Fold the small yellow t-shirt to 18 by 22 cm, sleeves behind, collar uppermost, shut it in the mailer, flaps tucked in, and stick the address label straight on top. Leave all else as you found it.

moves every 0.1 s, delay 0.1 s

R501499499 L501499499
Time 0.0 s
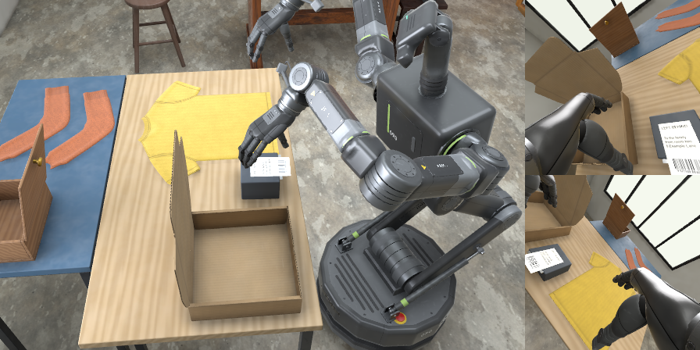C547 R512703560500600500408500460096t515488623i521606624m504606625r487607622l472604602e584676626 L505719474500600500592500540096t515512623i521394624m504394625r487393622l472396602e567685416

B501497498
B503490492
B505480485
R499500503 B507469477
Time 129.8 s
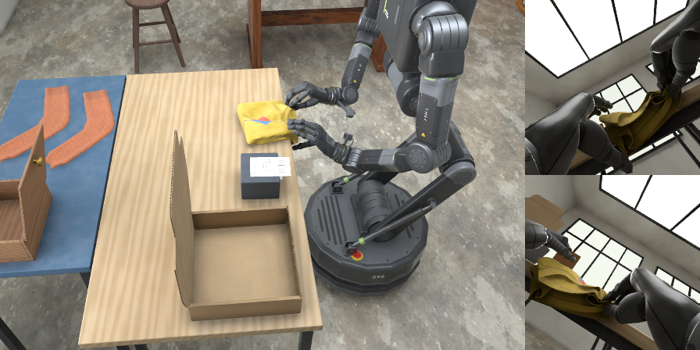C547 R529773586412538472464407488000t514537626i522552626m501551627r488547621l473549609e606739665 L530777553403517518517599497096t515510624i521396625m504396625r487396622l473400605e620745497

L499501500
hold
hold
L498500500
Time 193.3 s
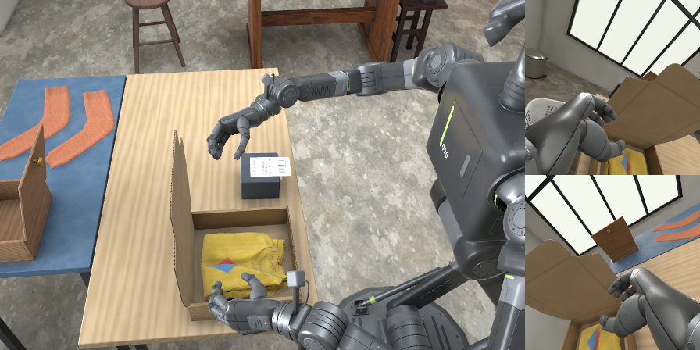C547 R478717472481541411403503522041t515519624i521575626m504575625r487575622l472577609e581713543 L485717376469541586594496535037t516479624i521429625m504426625r487426621l473424609e593712310

R472496509502495504500t500501500i500499500m500498500 L474496485497505504500t500489498i500505499m500503500
R471495507501496501500t500506499i500496499m500497499 L472496487498504501500t500501500i500498500m500501500
R471495506501496500500t500494501i500503500m499500500 L472496489499504500500
R472497501501496500500i500502500 L473496495499504499500
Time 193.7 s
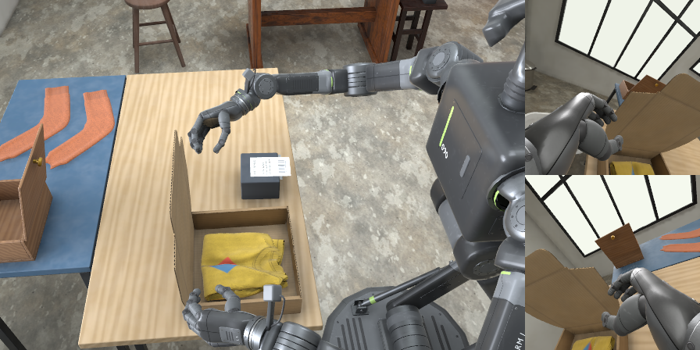C547 R466716475486542410401500515031t515525623i521571625m504573625r487574622l472576609e571712537 L474716371474542587596500529035t515477624i521428625m504427625r487426621l473424609e584709312

R475497496501497500500t500495501 L475496500499503500500
R480497491501498500500 L479497505500502500500
R485497488500498500500 L483498509500502500500
R491498486 L489497512
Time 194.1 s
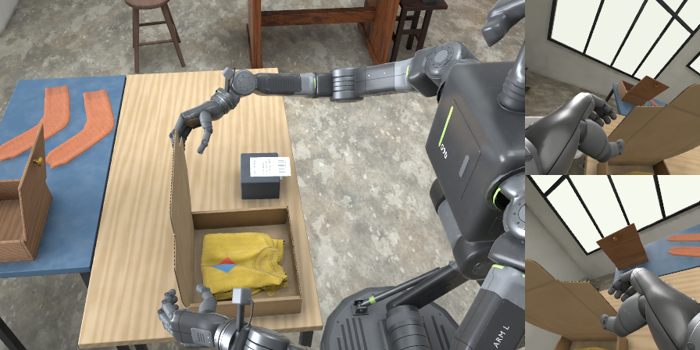C547 R457716472490542410401500511038t515520624i521573625m504574625r487574622l472576609e562711530 L464716373478542588597500525038t515480624i521427625m504427625r487426621l473424609e575709319

R496498486 L494498514
R499498487 L497499514
R501498486 L499498514
R502499488 L499498511
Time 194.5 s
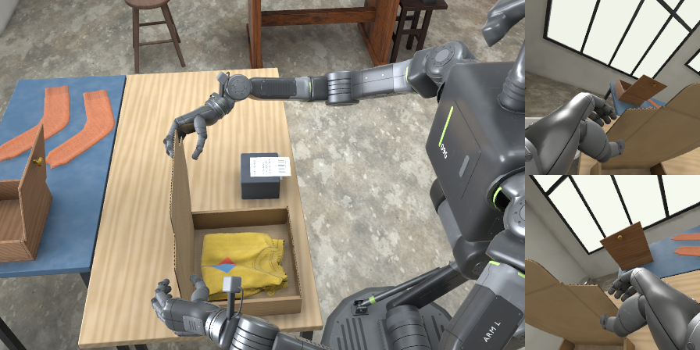C547 R456715467490542410401500511038t515520624i521573625m504574625r487574622l472576609e559711527 L462715378478542588597500524038t515480624i521427625m504427625r487426621l473424609e571709322

R501499491e498498499 L500499509
R501499495 L500499506
R501499498
hold
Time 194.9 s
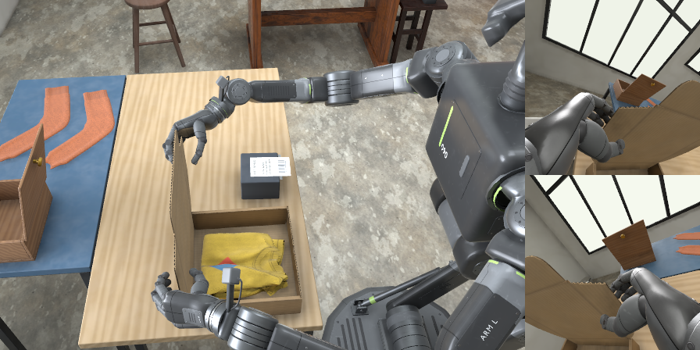C547 R455715464490542410401500511038t515520624i521573625m504574625r487574622l472576609e559711526 L462715381478542588597500525038t515480624i521427625m504427625r487426621l473424609e571709323

hold
Rt500501500
Rt500505500i500496500m500496500r500495500l500495500 Lt500496500i500504500m500504500r500504500l500505500
hold
Rt500505500i500496500m500496500r500495500l500495500 Li500504500m500504500r500504500l500505500
Rt500504500i500496500m500496500r500495500l500495500 Lt500497500i500504500m500504500r500504500l500505500
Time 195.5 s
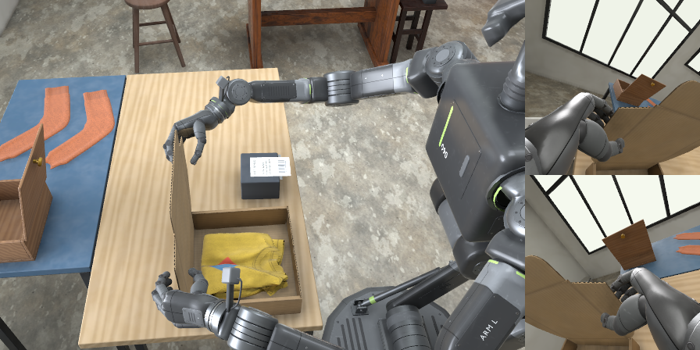C547 R456716464490542410401500511030t515524624i521570625m504570625r487570622l472572609e559711526 L462715381478542588597500525031t515476624i521430625m504431625r487429621l473429609e571709323

Rt500504500i500496500m500496500r500495500l500495500 Li500504500m500504500r500504500l500505500
Rt500504500i500496500m500496500r500495500l500495500 Lt500497500i500504500m500504500r500504500l500505500
Rt500504500i500496500m500496500r500495500l500495500 Lt499497500i500504500m500504500r500504500l500505500
Rt500504500i500496500m500496500r500495500l500495500 Lt499497500i500504500m500504500r500504500l500505500
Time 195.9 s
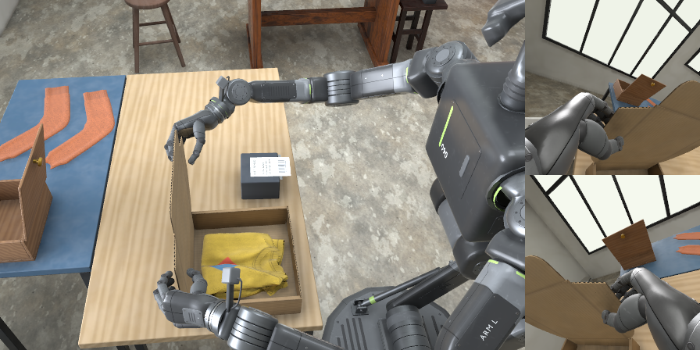C547 R456716464490542410401500511022t515529624i521566625m504566625r487565622l472566609e559711526 L462715381478542588597500525025t516474624i521434625m504435625r487434621l472434609e571709323

Rt500504500i500496500m500496500r500495500l500495500 Lt500497500i500504500m500504500r500504500l500505500
Rt500504500i500496500m500496500r500495500l500495500 Lt500496500i500504500m500504500r500504500l500505500
Rt500504500i500496500m500496500r500495500l500495500 Lt500496500i500504500m500504500r500504500l500505500
Rt500504500i500496500m500496500r500495500l501495500 Lt500496500i500504500m500504500r500504500l500505500
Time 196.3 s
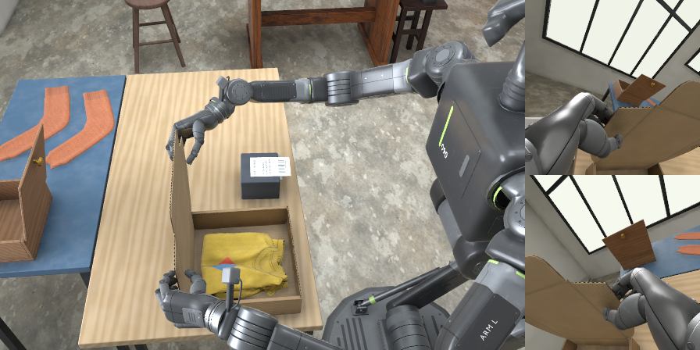C547 R456716464490542410401500511011t515534624i521560625m504560625r487557622l472559609e559711526 L462715381478542588597500525015t515470624i521440625m504440625r487439621l472441609e571709323

Rt500505500i500496500m500496500r500494500l501495500 Lt500496500i500505500m500505500r500504500l500505500
Rt499505500i500496500m500496500r500499500 Lt500496500i500505500m500505500r500504500
Rt499500500i500495500m500496500 Lt500496500i500505500m500505500r500505500
Ri500495500m500495500l500499500 Lt500496500i500505500m500501500r500505500
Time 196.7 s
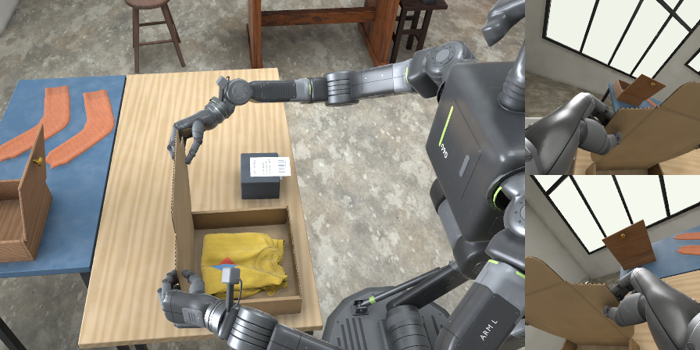C547 R456715464490542410401500511004t515537625i521556625m504556625r487554623l473554609e559711526 L462715381478542588597500525006t515465624i521445625m504445625r487443621l472446609e571709323

Rt500504499i500498500m501500500r500498499l500498500 Lt500496500m500499500r500504500
Rt501510498i500499499m501500500 Lt500496499i500502499m500501499r500501500l500504500
Rt501515496i499497498m500499499r501497499 Lt501491497i500503498m500503499r501503499
Rt501517494i499494497m500497498 Lt501486495i500506497m500505498r501504498
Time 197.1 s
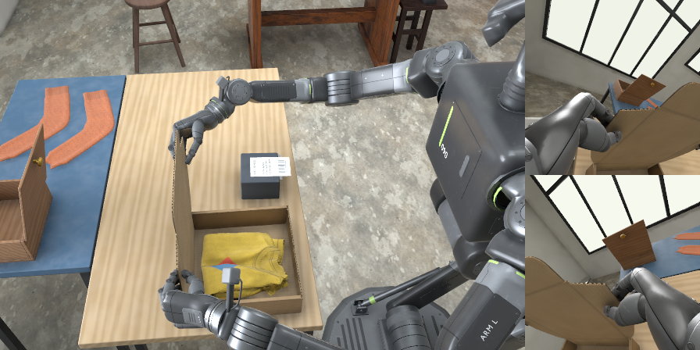C547 R456715464490542410401500511000t515538625i521553625m504554625r487555622l473552609e559711526 L462715381478542588597500525001t515463625i521448625m504447625r487446622l472449609e571709323

Ri499493497m500496498r501496498 Lt501487495
Ri500492497m500495498l500499500 Lt501487495i499507497m501505498
Lr500503499
hold
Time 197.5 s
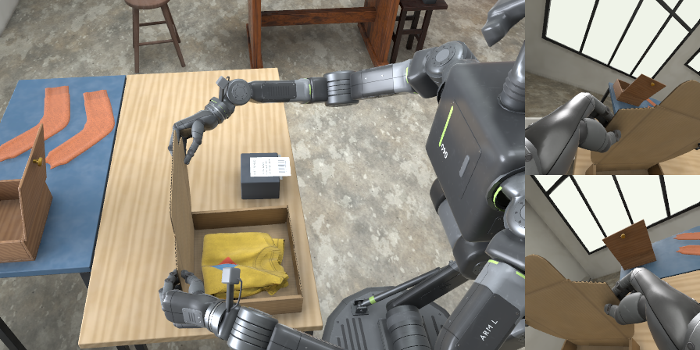C547 R456716464490542410401500511000t515540625i522553625m504554625r488555622l473551609e559711526 L462715381478542588597500524000t515462624i520449625m505448625r487447622l472451609e571709323

Rr500497499
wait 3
R502498501501501500500 L502499500500499500500
R503498501501503500500 L503499500500497500500
R505498501500506500500 L504499500500494500500e505498494
R506498500500509500500 L506499500500491500500
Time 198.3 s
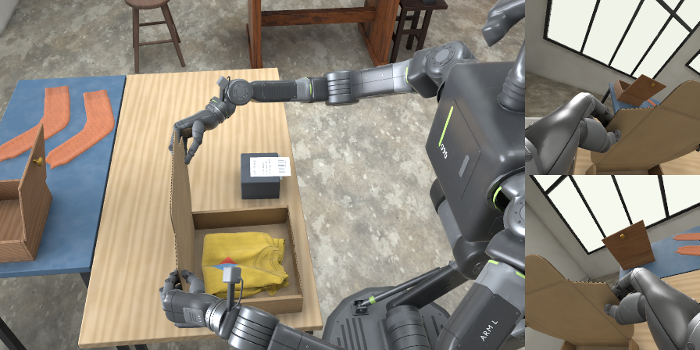C547 R456715464488543411401500513000t515540625i522553625m503554625r487555622l473551609e560711528 L462715381475543587596500527000t515462624i520449625m505448625r487447622l472451609e572709321

R507498500500512500500 L508500501500488499500
R508498499500515500500 L509500502501486499500
R510499498500516500500 L509500503501484500500
R510499497499517500500t502515495i499494497m501495497r501494498 L509500504500483500500t501487496i500506498r501505498
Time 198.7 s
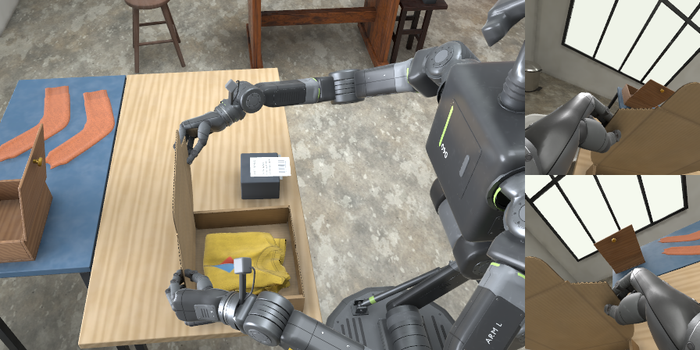C547 R458715464472543414405500531000t514539625i522552625m503554625r487557623l473551609e565714530 L464715381461542582590500543000t515462624i520449625m505448625r487446622l472451609e576714322

R509499496499517500500 L508500505500482500500
R508499495499517500500 L508500506501482500500
R508499494499517500500 L507500507501482500500
R508499493499518499500e506524469 L507500508501482499500
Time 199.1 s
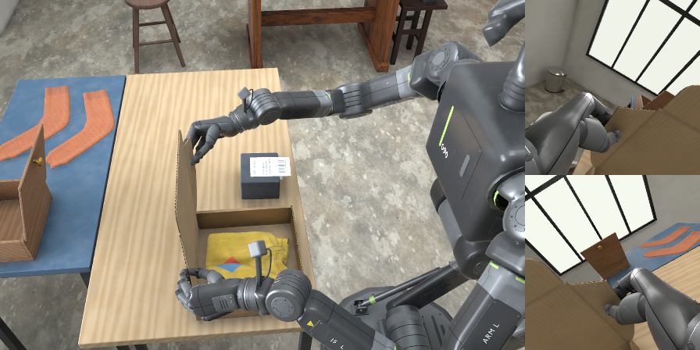C547 R460715464452543423415499552000t514540624i521553625m504555625r487558623l472551609e570725522 L466715382442542569577501564000t514462624i521449625m505447626r487444623l472451609e580725333

R508499492499518499500t503514495i499493498m500493497r501491496e505521467 L507500509501483499500t502488496i500505498m500506497r502508497
R508499491500518500500e504519465 L507500510501483500500
R508500490500518500500 L506500511501483500500e497514535
R507500490499517499500 L506500511501483499500e495511535
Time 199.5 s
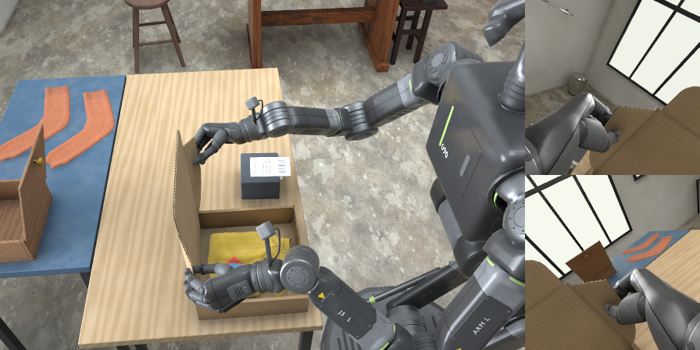C547 R463715463434543438431498572000t514540624i521553625m503555626r487558623l473551609e572732509 L468715383426542553559501581000t514462624i521449625m504447626r488444623l472451609e580733346

R507500489499517499500 L506500512500483499500e494508534
R506500488499517499500e496506469 L505500513501483499500e491503529
R506500488499516500500e492500477 L504500513501484500500e488498521
R504500489499514500500e489496486 L503500512501486500500e486495513
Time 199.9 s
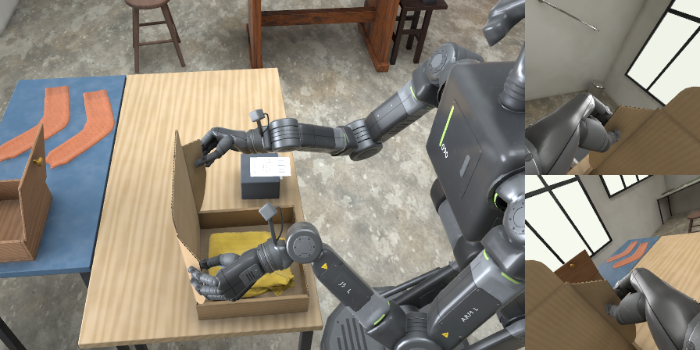C547 R465715461421543455450499587000t514541624i521553626m503555626r487557623l473550609e571735498 L470715385416542534537500593000t515461624i522448625m504447626r488444623l472451609e577734356

R504500490499511499500e488495490 L502500511500489500500t503489496i499507497r500508496e486493509
R503500491499508499500t504513495m501493496r502493497l499502501e490495493 L501500509501492500500e488493506
R502500492499506500500e492495494 L501500508501495499500e491495505
Le494497504
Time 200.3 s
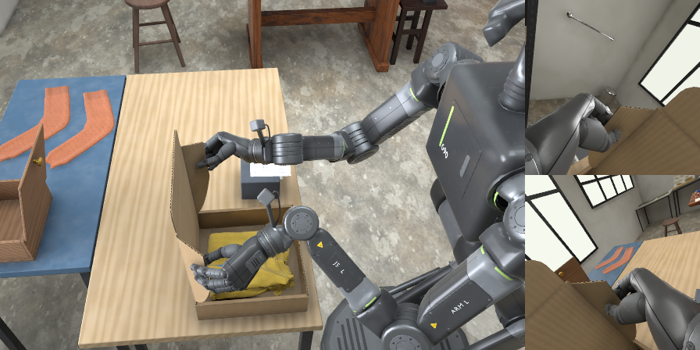C547 R465715460415542468464499593000t515541624i521554626m504555625r487557622l473549609e568733496 L471715386411542520522501598000t515461624i521448625m504447626r487445622l472452609e573732358

hold
Rt503513496i500491497r500494497l497503501 L500500505500500500500
Lm500508497l501498501
hold
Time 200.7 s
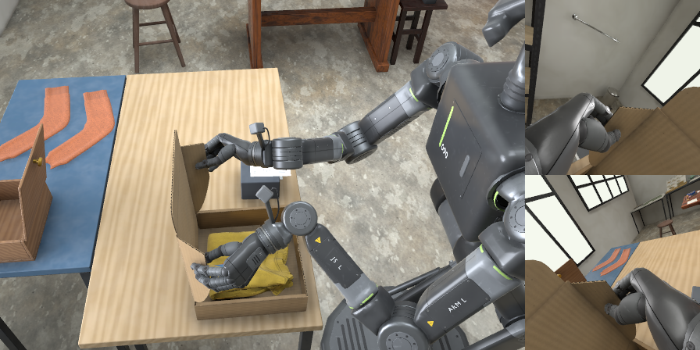C547 R465715459414542470466499594000t515541624i521554626m504555625r487557622l473549609e567733496 L471715387411542518520501598000t515461624i521448625m504447626r487445622l472453609e572731359

Rt503512496r501495498 L500500504t503490497i499506498
Rt502506498i499496498m500496498r501497499l499501500 Lt501495499i500503499m501503498r501503499l500499500
Rt500499500i499500500m501500500r500499500l501500500 Lt500501500i501500500m501500500r500499500l500499500
Ri500501500m500501500r500501500l500501500 Li500499500m500499500
Rt500498500i500501500m500501500r500502500l500502500 Lt500502500i500499500m500498500r500499500l500498500
Rt500498500i500502500m500502500r500502499l500503500 Lt500502500i499498499m500498499r500499499l500498500
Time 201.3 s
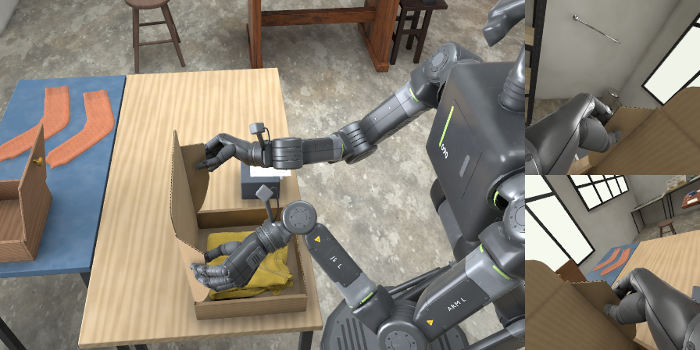C547 R465715459414542470466499594001t515540625i521555626m504557626r487559623l472549609e567733496 L471715387411542518520501598002t515462624i522447626m504445627r486442623l472452609e572731359

Rt500496500i500503500m500502500r500501499l500504500 Lt500503500i500497500m500497499r500499499l500496500
Rt500491500i500510499m500508499r500505499l500511500 Lt500510500i500488500m500490499r500492499l500486501
Rt500486500i500514498m500513499r501510499l499515501 Lt501516500i500486500m500486499r500487499l500479501
Rt500483500i499521498m500516500r501515498l500519501 Lt500518500i500479499m500486500r501483498l501481501
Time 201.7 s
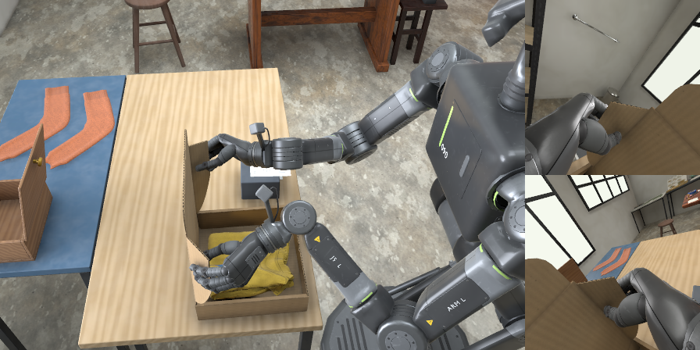C547 R465715459415542469466499594015t515533625i521562626m504563625r487567622l472558609e567733495 L471715387411542518520500598017t515469624i521439625m504437625r486434623l471442609e572732359

R501499499t500482499i499521498m500516500r501519498l500520501 Lt500518500i499475498m500484500r502482497l500481500
Rt500486500i500512500m500512500r501516498l501515500 Lt500511500i499478498m500488500r502488499l500485500
Ri500503501m500506500r501515498l501510500 Lt500505500i500493500l500485499
Rl501509499 Li500504501m500497500l502487498
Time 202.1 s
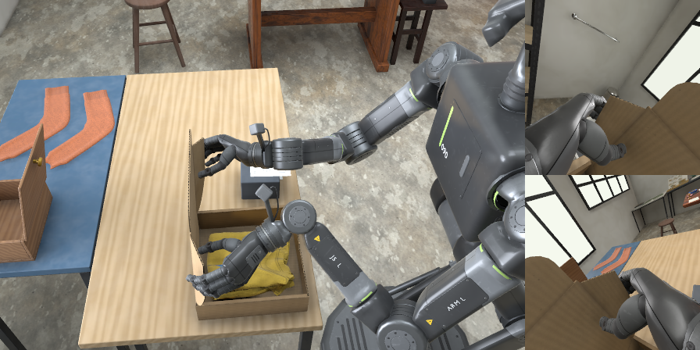C547 R465715458415542469466500594055t514513624i521584624m504582625r488588620l472580610e567733495 L470715388411542519521500598059t515489624i521411624m504419625r488414621l472419610e572731359

Rr499497501l500504499 Lr500502501l501496499
Rr499490502l500501499 Li500504501r499503501l500502500
Rr499490502l500499500
Ri500499501 Ll500502500
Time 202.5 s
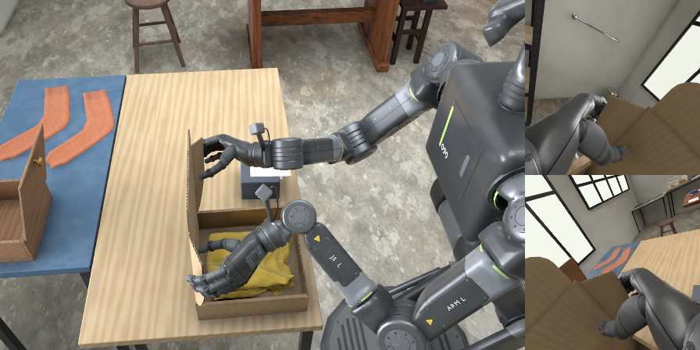C547 R465715458415542469466500594057t514511625i521583625m504583625r488586621l472585609e567733495 L470715388411542519521500598057t515489624i521417625m504418625r488416622l472414609e572731359

Lr500502500
Rr500498500
hold
Ri500500499
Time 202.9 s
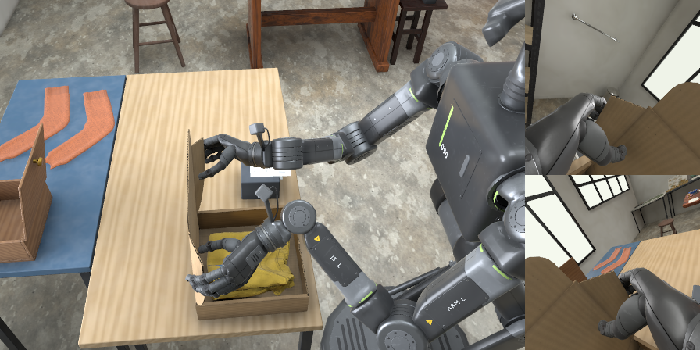C547 R465715458415542469466500594057t514511625i521582626m504583625r487583621l472585609e567733495 L470715388411542519521500598057t515489624i521417625m504418625r487417622l472415609e572731359

Rt501503500i500501500m500497500l500497500
R504498501501499499500t501504500i500501500m500495500r500500501l500496500 L502499498500501500500e500498493
R507497503502499499500t500504500m500495500l500496500 L502499497500502500500r500501499e500496488
R510496505503498499500t500504500m500496500l500497500 L503498495501503500500e502497487
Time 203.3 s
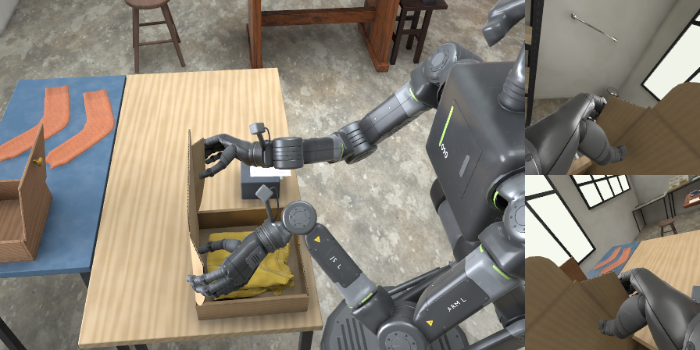C547 R466715459415543469465499593051t515514625i521583626m504578625r487584622l472581609e567733496 L471715387412542520522501598057t515489624i521417625m504418625r487418622l472415609e572731357

R512496506503498499500t500504500i500497500m500499500r500500499 L503499494501504500500r500499500
R515495506503497499500t501509499i500494500m500498500r500499499 L504500492500505500500
R516493507504497499500t501514498i500491499m500496499r500498499 L504499490500506500500
R516490507505496499500t501513498i500491499m500495499r500498500l500495500 L505499489500506500500
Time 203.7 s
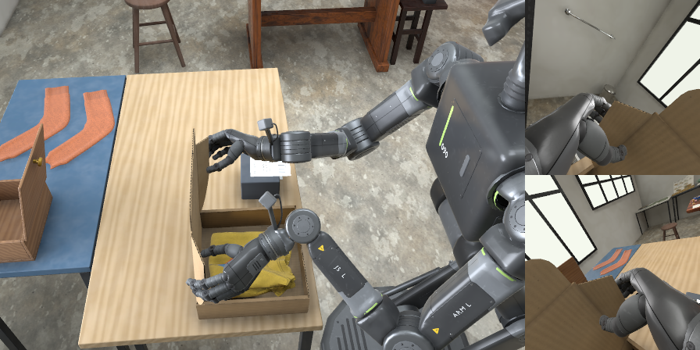C547 R472713461417546467461495592038t516523624i521577625m504576625r487583621l472579609e570733501 L472715384413542526529500596057t515489624i521417625m504418625r487417622l472415609e574731351

R516489506506495499500t499494501i500499500m500501500r500494500l500500499 L505499489500506500500
R514487503508494498500t499489501l500501500 L505499489500508500500
R510485501510493497500 L504498489500510499500
R508481498511491497500m500501500e488487515 L504499488499512499500
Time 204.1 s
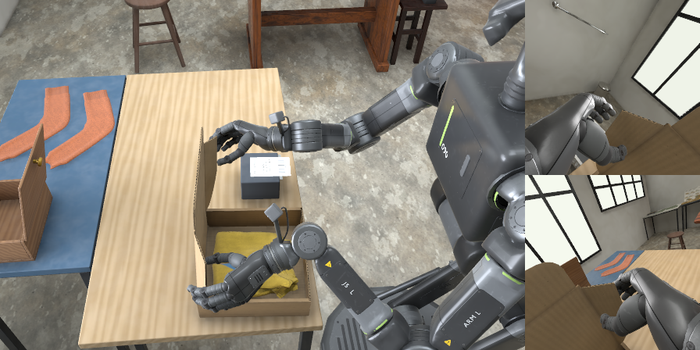C547 R477709463422552466453486587043t515519624i521576625m504577625r488577621l472579609e570732506 L473715380417543536539500592057t515489624i521417625m504418625r487417622l472415609e578730343

R507478496513490497500 L504498488499512499500
R506475494514489496500 L505498488499512499500e510488468
R506474491513489496500 L505497489499513499500
R505473490513490496500m500499500 L504497488499513499500
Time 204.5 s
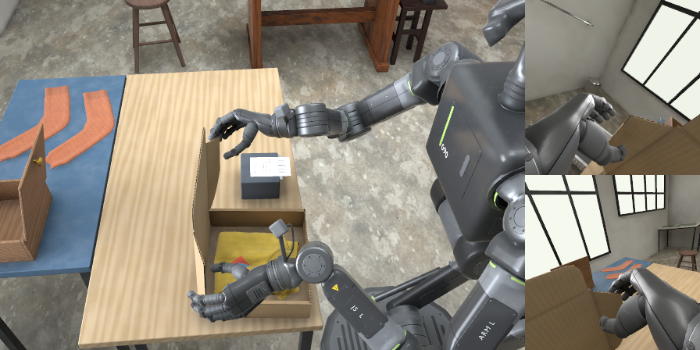C547 R480700461430563466440474576044t515517624i521576625m504578625r487577621l472579609e563725511 L475715376425545549555500584057t515489624i521417625m504418625r487417622l472415609e582726330

R504472488513490497500 L504497488499512499500
R503473487513489497500 L504498490499510499500
R502475487513489496500 L503498492500508499500
R501475487514489496500e477473497 L503498494500506499500
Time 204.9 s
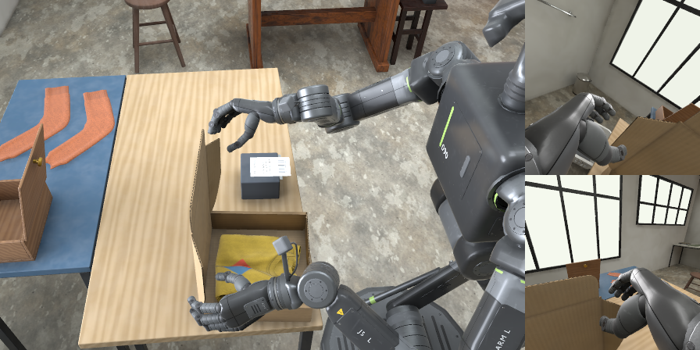C547 R481690455438572469428465560044t515517624i521576625m504577625r487577621l472579609e554717510 L476715372434546559566500575057t515489624i521417625m504418625r487417622l472415609e586720321

R499476486514489496500e477471496 L502498496500505500500
R496475484514489496500 L502498498
R493475481514489496500
R491475478513489496500
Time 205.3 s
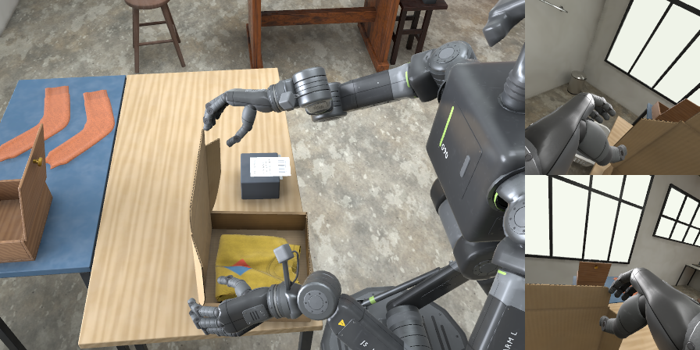C547 R479681449448582476418459540044t515517624i521576625m504577625r487577621l472579609e544705506 L477715371437546562570500572057t515489624i521417625m504418625r487417622l472415609e587718318

R490478477513489496500
R490482477514489497500
R490486478513489497500
R489491479512490497500
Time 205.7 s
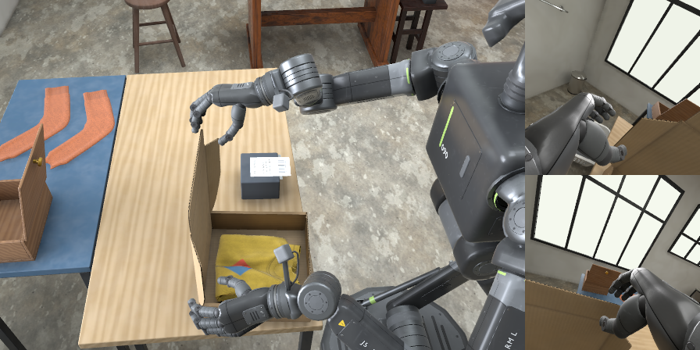C547 R475674439456588485411458518044t515517624i521576625m504577625r487577621l472579609e537693499 L477715371436546562570500572057t515489624i521417625m504418625r487417622l472415609e587718318

R489496481510492497500
R489499483508493498500
R489499484507494499500
R490499486506495499500
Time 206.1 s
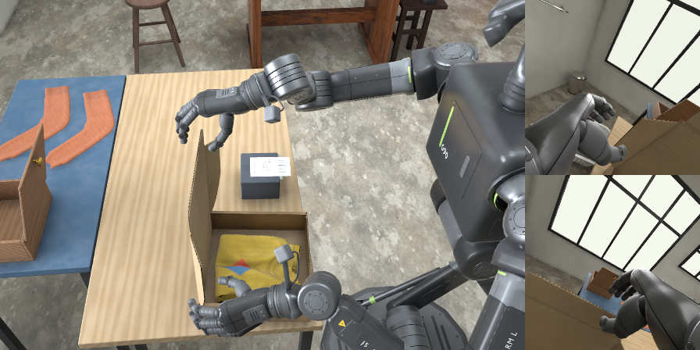C547 R470673432460592492408461503044t515517624i521576625m504577625r487577621l472579609e534687493 L477715371436546562570500572057t515489624i521417625m504418625r487417622l472415609e587718318

R492499487505496499500
R493499490504496499500
R494500492503497499500
R495500494503498500500
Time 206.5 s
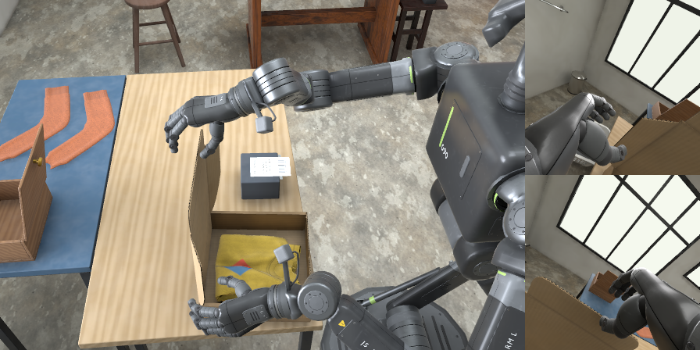C547 R466673427463593496407463496044t515517624i521576625m504577625r487577621l472579609e533684489 L477715371436546562570500572057t515489624i521417625m504418625r487417622l472415609e587718318

R497499496502498500500
R499499499
R500499501
hold
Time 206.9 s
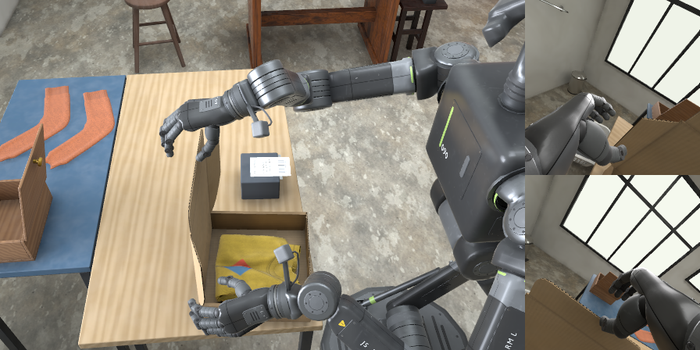C547 R465674426463593497407463493044t515517624i521576625m504577625r487577621l472579609e533683488 L477715371436546562570500572057t515489624i521417625m504418625r487417622l472415609e587718318

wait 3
L501499502
R502499502
hold
R501499502
hold
hold
R504499500500501500500t500503500i500496500m500496500r500497500l500497500
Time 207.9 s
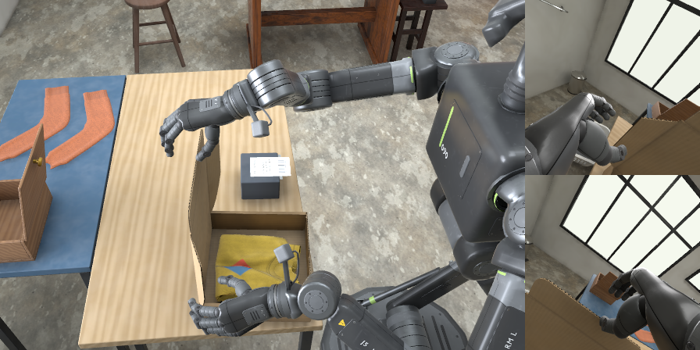C547 R465674426463593497407463493044t515517624i521576625m504577625r487577621l472579609e533683488 L477715371436546562570500572057t515489624i521417625m504418625r487417622l472415609e587718318

R507499499500502500500i500498500m500499500r500496500l500496500
R510500497500503500500t500508499i500496499m500498499
R511501496500504501500t500499500i500499500m500499500e500499497
R510505494500504501500t500503500i500497500m500497500
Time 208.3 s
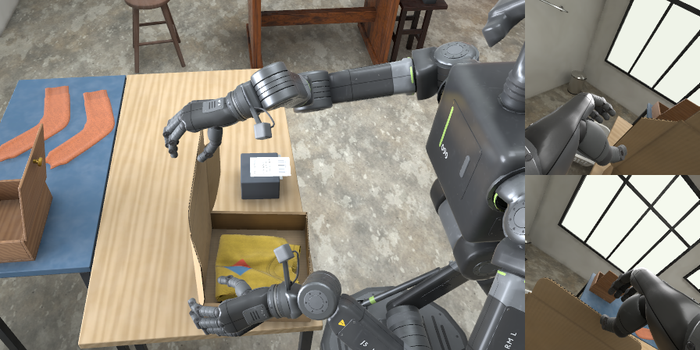C547 R468674425463593499407463496036t515522624i521572625m504574625r487573621l472575609e533683487 L477715371436546562570500572057t515489624i521417625m504418625r487417622l472415609e587718318

R507509494500504500500t500499500i500500501m500499500
R505514494500503499500t500503500i500499500
R503516496500503500500t500499500i500501500
R502517498
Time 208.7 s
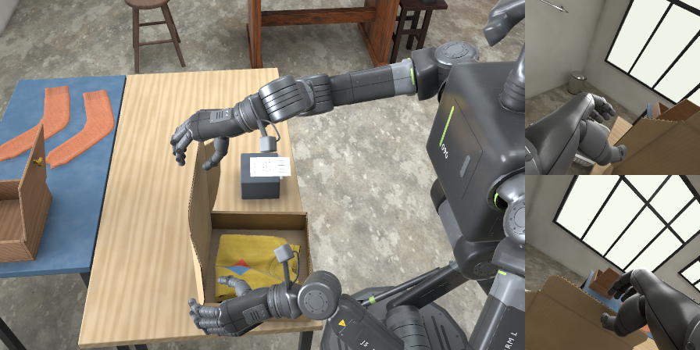C547 R470679422463593501407463501034t515523624i521571626m504573625r487573621l472575609e534686485 L477715371436546562570500572057t515489624i521417625m504418625r487417622l472415609e587718318

R502515500m500499500
R501511502 L501498502
R501508502
hold
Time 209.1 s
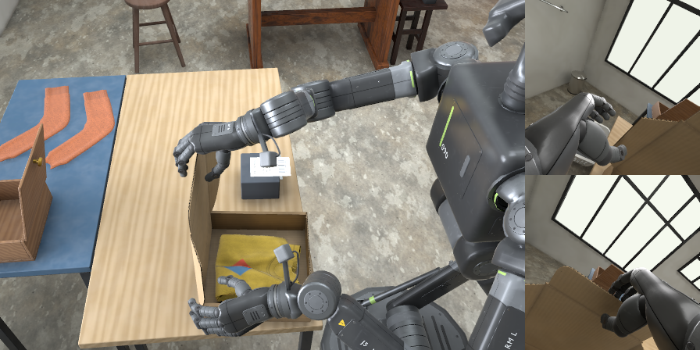C547 R470685422462593501407462502036t515521624i521572625m504572625r487573621l472575609e535689485 L477715371436546562570500572057t515489624i521417625m504418625r487417622l472415609e587718318

hold
R501499501
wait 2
Rt500504500i500495500m500496500r500496500l500495500
hold
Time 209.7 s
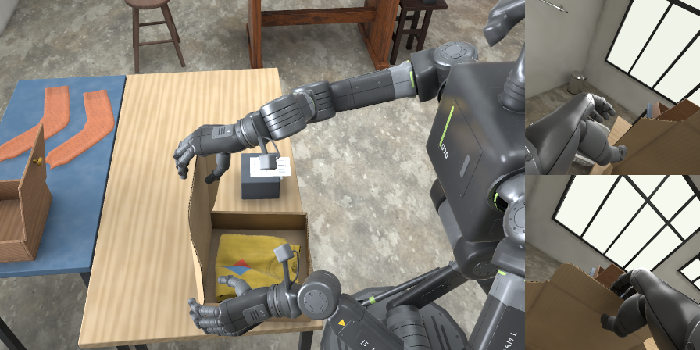C547 R470685422462593501407462502034t515522624i521571625m504571625r487572621l472574609e535690485 L477715371436546562570500572057t515489624i521417625m504418625r487417622l472415609e587718318

Ri500495500m500496500r500496500l500495500
Rt500503501i500494500m500496501r500496500l500495500
Ri500495500m500496501r500496500l500495500
Rt500504500i500494500m500495500r500496500l500494500
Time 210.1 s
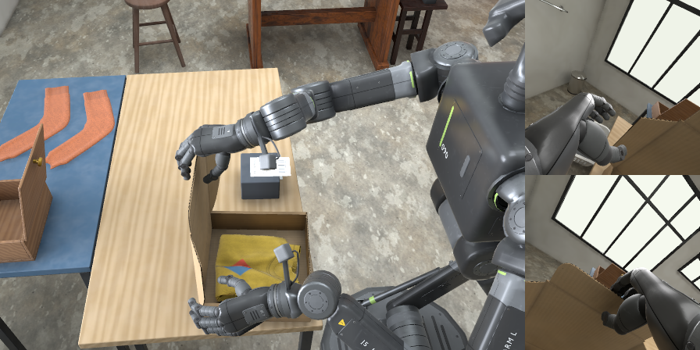C547 R470685422462593501407462502023t515526625i521564626m504566626r487567621l472567609e535690485 L477715371436546562570500572057t515489624i521417625m504418625r487417622l472415609e587718318

Rt500506500i500494500m500494500r500496500l501494500
Ri500494500m500494500r500496500l501494500
Rt500505500i500494500m500494500r500496500l500494500
Rt500505500i500494500m500494500r500496500l500494500
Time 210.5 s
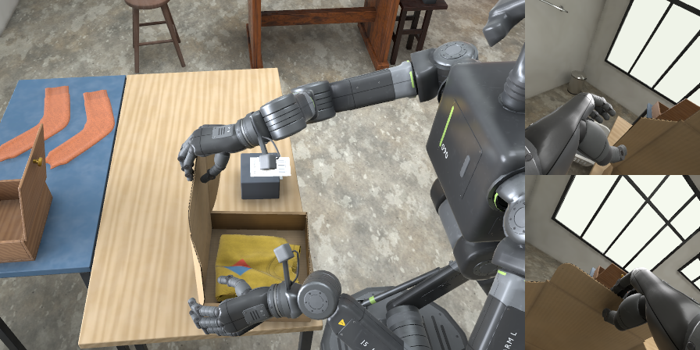C547 R470685422462593501407462502010t515532625i521557626m504558626r487562621l472559610e535690485 L477715371436546562570500572057t515489624i521417625m504418625r487417622l472415609e587718318

Rt500505500i500494500m500494500r500496500l500494500
Rt500505500m500494500r500496500
Rt500505499i500496499m500498499r500493500l500498499
Rt501515494i499492496m500498497r500490500l501498499
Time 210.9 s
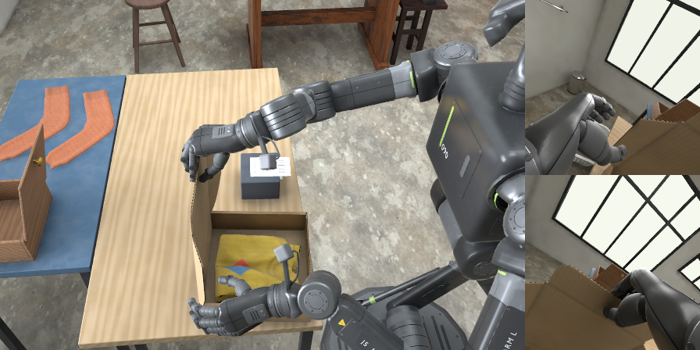C547 R470685422462593501407462502002t515535625i521552626m504552626r487556621l472555610e535690485 L477715371436546562570500572057t515489624i521417625m504418625r487417622l472415609e587718318

Rt502524490i499488494m500496497
Rt503525488i499488494m500495497
Rt503525490i499487495r501495498
Rt503523490i499486494r501495497
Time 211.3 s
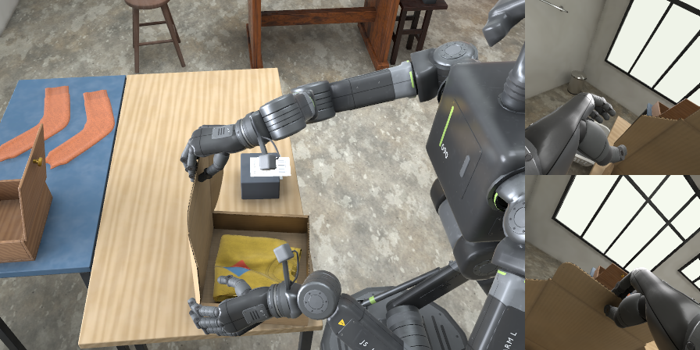C547 R470686422463593501407463502000t515538624i520551625m504551624r487551622l472554609e535690485 L477715371436546562570500572057t515489624i521417625m504418625r487417622l472415609e587718318

Rm501495498
Rl500499500
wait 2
R501498501500500502500
R502498501500500503500
